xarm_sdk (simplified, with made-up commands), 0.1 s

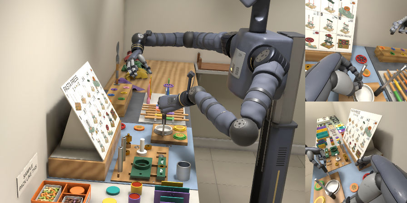R 502 -244 1058, -43 53 -73, 78 62 0, 89, tips 15 -5 124, 24 99 125, 6 99 125, -9 40 66, -21 39 59. L 420 -14 963, -4 -77 -64, -100 5 -1, 4, tips 15 -33 125, 15 -61 126, 7 -45 63, -11 -43 56, -22 -42 51. Base. Camera 717 1595 1521, -14 -94 -31, -99 13 6
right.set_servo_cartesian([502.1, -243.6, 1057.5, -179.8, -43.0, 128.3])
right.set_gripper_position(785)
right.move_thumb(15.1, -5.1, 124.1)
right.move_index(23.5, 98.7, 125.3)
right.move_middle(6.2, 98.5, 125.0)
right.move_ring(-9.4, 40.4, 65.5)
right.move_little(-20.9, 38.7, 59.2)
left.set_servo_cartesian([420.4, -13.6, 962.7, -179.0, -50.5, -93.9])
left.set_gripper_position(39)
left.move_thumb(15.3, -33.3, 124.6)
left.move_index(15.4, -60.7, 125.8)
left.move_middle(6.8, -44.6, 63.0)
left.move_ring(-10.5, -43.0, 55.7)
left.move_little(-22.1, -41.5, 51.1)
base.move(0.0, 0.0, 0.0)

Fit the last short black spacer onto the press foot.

right.set_servo_cartesian([502.0, -243.7, 1057.5, -179.8, -43.0, 128.3])
right.set_gripper_position(784)
right.move_thumb(15.2, -4.3, 124.1)
right.move_index(23.4, 98.2, 125.3)
right.move_middle(6.1, 99.3, 125.0)
right.move_ring(-9.5, 40.6, 65.5)
right.move_little(-20.6, 38.7, 59.3)
left.set_servo_cartesian([420.0, -12.8, 920.5, -178.9, -50.5, -93.9])
left.set_gripper_position(0)
left.move_thumb(17.5, -48.2, 120.2)
left.move_index(17.5, -45.6, 120.8)
left.move_middle(6.8, -44.6, 62.9)
left.move_ring(-10.7, -43.3, 55.4)
left.move_little(-21.4, -40.8, 51.3)
base.move(-0.1, 0.0, 0.0)
